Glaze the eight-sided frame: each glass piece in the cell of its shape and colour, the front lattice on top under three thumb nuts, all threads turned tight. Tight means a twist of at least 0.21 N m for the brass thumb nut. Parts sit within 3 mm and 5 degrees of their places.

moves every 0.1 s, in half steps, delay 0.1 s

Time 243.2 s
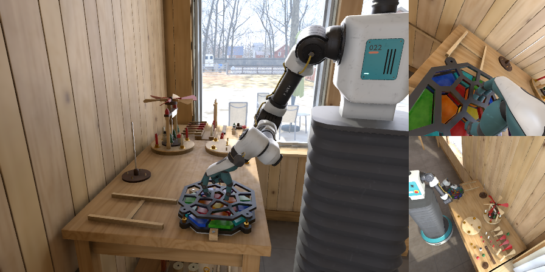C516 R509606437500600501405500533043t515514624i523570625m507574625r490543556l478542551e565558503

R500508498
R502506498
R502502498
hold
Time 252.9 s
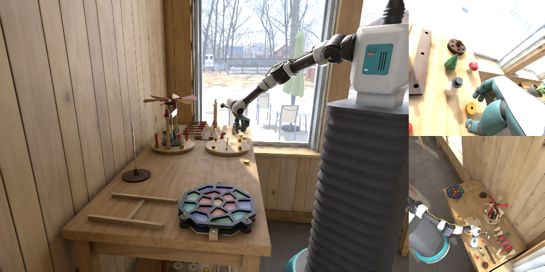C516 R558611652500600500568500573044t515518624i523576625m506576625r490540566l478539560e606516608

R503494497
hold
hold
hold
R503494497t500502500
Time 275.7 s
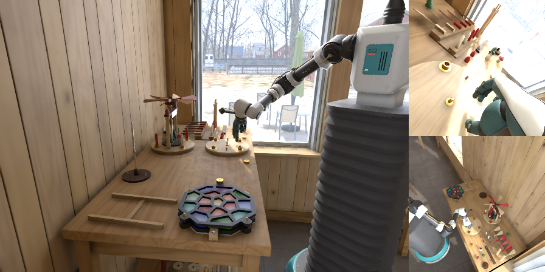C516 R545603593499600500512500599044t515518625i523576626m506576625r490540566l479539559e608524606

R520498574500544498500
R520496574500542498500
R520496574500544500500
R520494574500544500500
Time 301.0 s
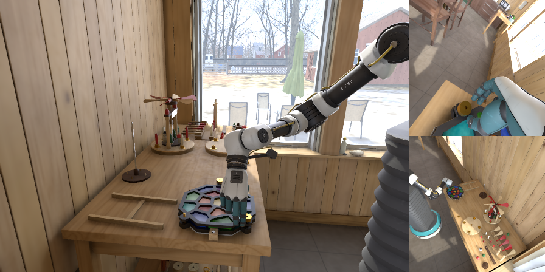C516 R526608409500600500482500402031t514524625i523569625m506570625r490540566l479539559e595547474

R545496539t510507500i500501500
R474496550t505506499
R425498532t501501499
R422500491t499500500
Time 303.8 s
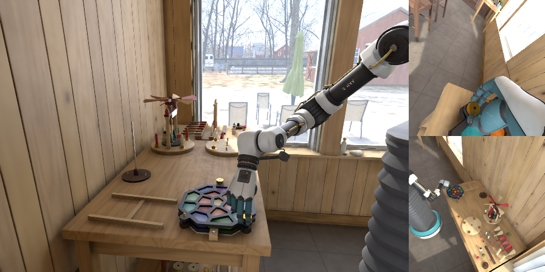C516 R530609412500600500457500410023t514527625i524565626m506565625r490540566l479539559e601545480

R503498497500596502500t505530488i497485495m500487495
R501496494502602502500t506528489i497484495r500500497l501501497
R499496496502610502500t506526490i497485495r500500497l501500498
R499496496502614500500t506523492i498486496m499489496l500500498
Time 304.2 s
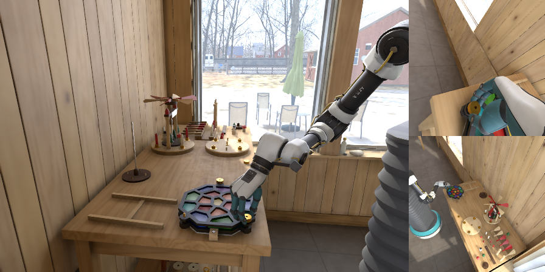C516 R530609412501600500408500460019t513530624i524564626m506564625r490540562l479540556e618559468

R499496496500616500500t506521493i498488496m499490496r500500497l500500498
R499496496502614500500t506518494i498490497m500492497l500500498
R499496496502614500500t506516496i498492498m500494498r500500497l500501498
R499496496502614500500t506514496l500501498
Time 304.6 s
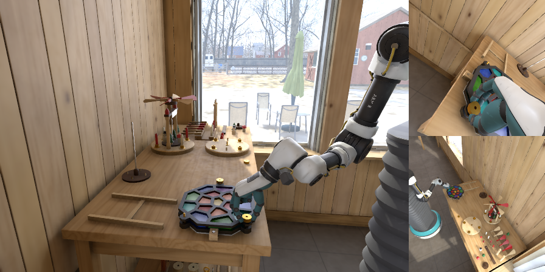C516 R530609412501600499403501524019t513529624i525563625m506563625r491540559l479540554e623567451

R499498496502614500500t507513497i498493498m500495498r499501498
R498498498502614500500t507512497i498494498l500501499
R500498498502616500500i498495498l500501499
R500496498502616498500t509513497r500501499
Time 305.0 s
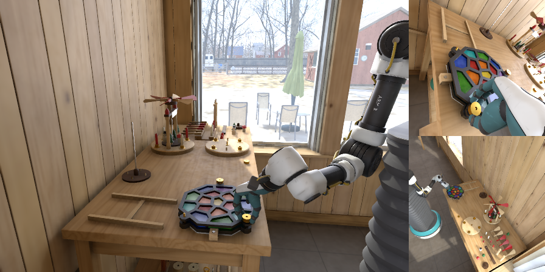C516 R530609411500600499443500582021t513528624i524563625m507565625r490541557l478541552e617569430

R502496498502602498500t505512497
R502496498502564498500t506517495i498493498m499491497r500502499
Rt502518494i498492497m499488495
R506496499500506500500t502519494m499487495
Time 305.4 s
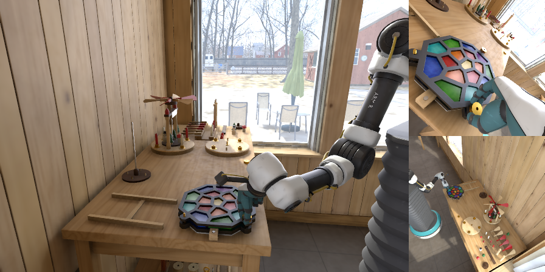C516 R529609411500600501496499600019t517530624i524561625m507566626r490542556l478542551e604566419

Ri499493498
Rt502519494m499486495
Rt502518494m499488495
R506496499500496498500t501508498i499497499m500494498
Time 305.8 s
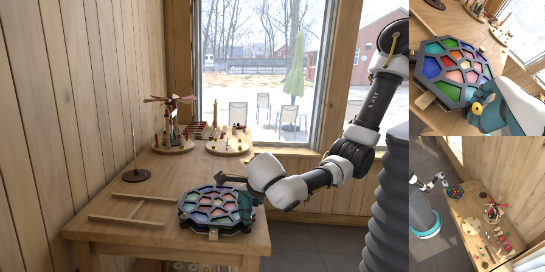C516 R529609411499600501497499600018t517530624i524561625m506566626r490543556l478542551e604565419

R506496499500488498500t500499500i500501500m500501500
R506496499498482500500t500497500i500503500m500503500
R506496499498480500500t499496500i500504500m500505500
R504498501500458500500t498494500i499506500m500505500r500498502l500499502
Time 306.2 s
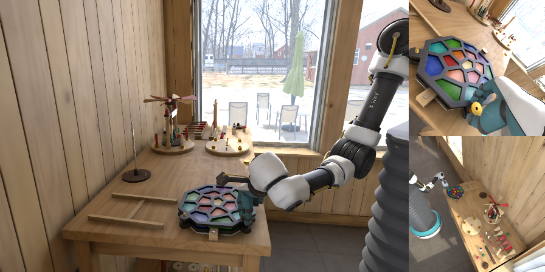C516 R530609411500600500488500599025t517527624i524565625m506569626r490543556l478542551e606566420

R504498501500428500500i499507500m500502500r500497504l500499503
R502498500500404500500r500498506l501497504
R502496500500394500500i500502500l501499505
R502496500500392500500r500500503
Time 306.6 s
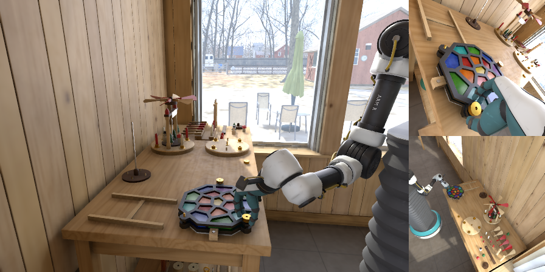C516 R530609411501600500439500579034t516523624i523571625m506571626r490540562l479539556e616569429

R502498498500394502500r500500502l500500503
R502498498500394502500r500500502
R500498498500396502500r500500502l500500502
R500496498500420500500r500500502
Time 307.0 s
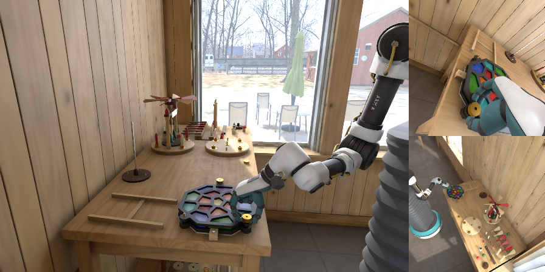C516 R530609411500600501405500530033t516523624i523571625m506571626r490540564l478539558e622569442

R501496496498458500500r500500502
hold
hold
hold
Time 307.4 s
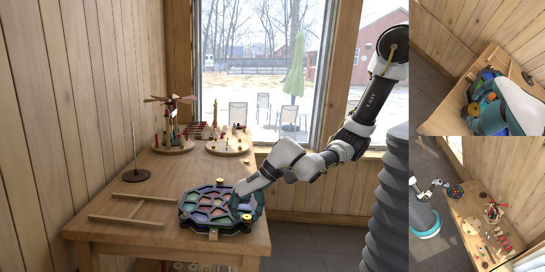C516 R530609411500600500400500503033t516523624i523571625m506571626r490540566l478539560e623566453

Rt499505500i500496500m500494500
hold
Rt500505500i500496500m500494500
Rt500502500i500496500m500496500
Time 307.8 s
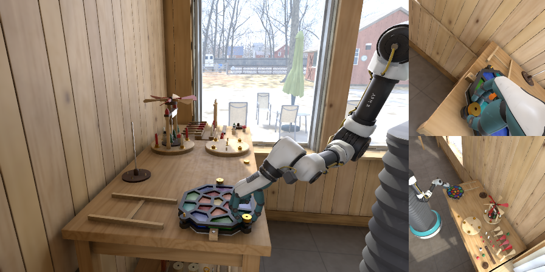C516 R530609411500600500400500503025t515526625i523567625m506566626r490540566l478539560e622566453

Rt500499500i500496501m500499500
Ri500496500
Rt501512497i500497499m500493497r500500499l500500499
Rt502527491i499491496m499487494r500500497l500500497
Rt503530489i498489495m499485493l501500497
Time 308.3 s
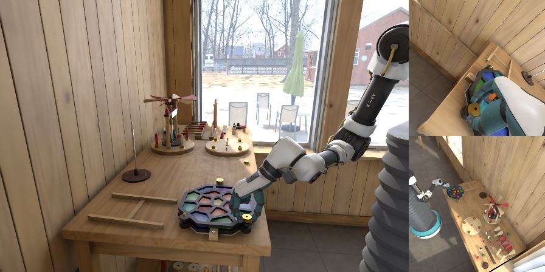C516 R530609411500600500400500504022t515527624i524563625m506564625r490540566l478539559e623566453

Rt502523492i498491497m499488495r500500497
Rt501522493r500500497l501501498
Rt501521493l501501498
R500496500500510500500t501520494i499492498m501489496r500500497l500500498
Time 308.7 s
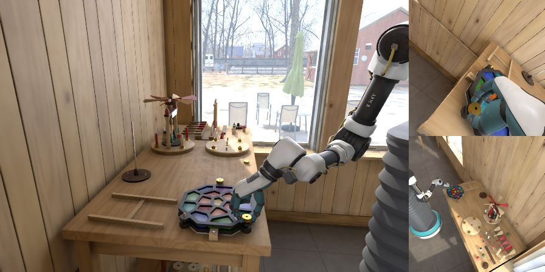C516 R530609411500600500400500504020t515529624i523563625m505563625r490540562l479540556e623566453

R500496500500540500500t501519494m501490496r500500497l500500498
R500498500500570500500t501521494m500489496l500500498
R500498498502588500500t502522493i499492497r500501497l500501498
R500498498502582500500t505523493i499492497m499488495l500501498
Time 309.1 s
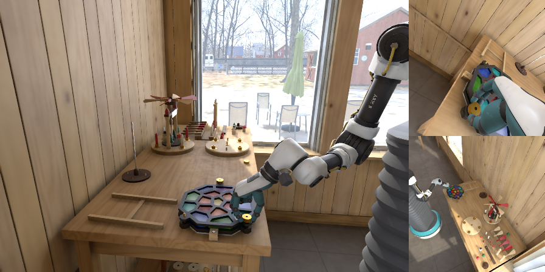C516 R530609411500600499405500532020t512528624i523562625m506564625r490540559l479540553e622569442

R502496500502552500500t508521493i499493497
R502496500t510520494i498494498r500501499l500501499
R502496500500506500500t512519495i498496499
hold
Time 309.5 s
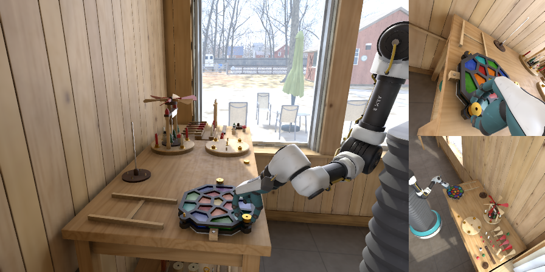C516 R530609411500600500419500559019t508529623i524561624m507564626r490541557l478541552e621570435

Rt513519494m499488495r499502499
Rt512519495i499493498m499490496
hold
Rm500492497
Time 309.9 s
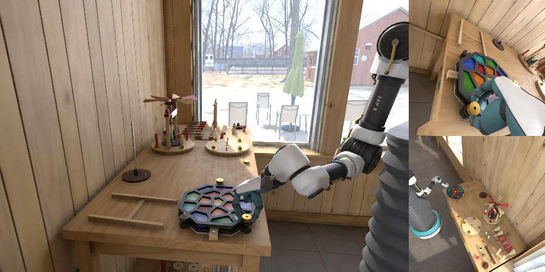C516 R530609412500600500420500560019t512529624i524564625m506562625r490543556l478542551e621570435

Rt509518494
hold
Rt510517495m500493497
R497498495500530500500
R497498495500574500500
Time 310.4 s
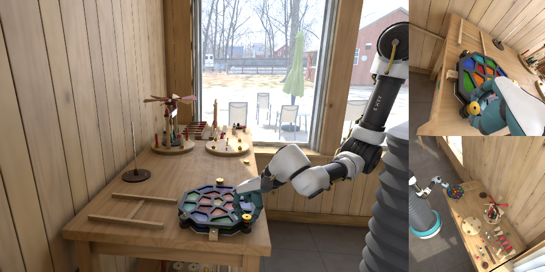C516 R530609412500600500422500563019t513529624i524564625m507562625r490543556l478542551e620570434

R497496493500578500500
R495496493500546500500
R499498496500516500500
Rt508519494i498492497m499490496
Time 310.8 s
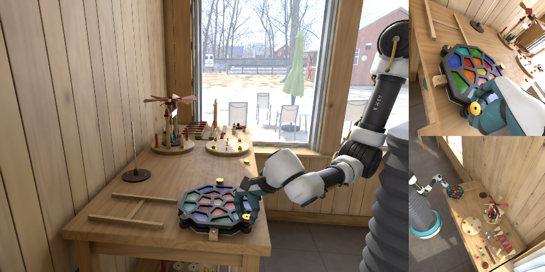C516 R530609411500600501449500586020t515528624i524563625m507563625r490543556l478542551e614569426

hold
hold
Rt508521493i498491497m499489496
Rt508522493i498490497
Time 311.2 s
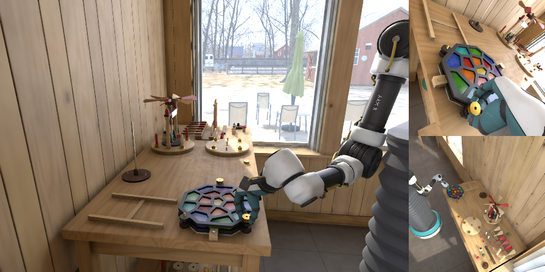C516 R530609411500600500449500586020t515529624i524563625m506563625r490543556l478542551e614569426

Rt508523492
hold
R498496498500508500500
R498498498500544500500
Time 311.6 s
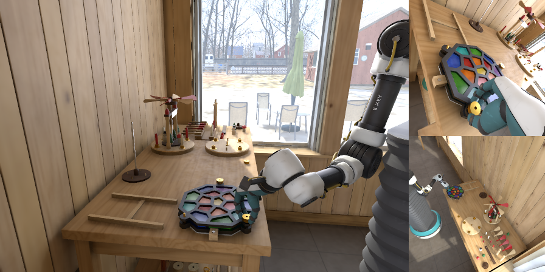C516 R530609411500600500449500586019t515529624i524564625m505563625r490543556l478542551e614569426

R498498498500580500500
R498496498500572500500t508521493
Rt504517495i498492497m501490496
Rt504518494m501488495
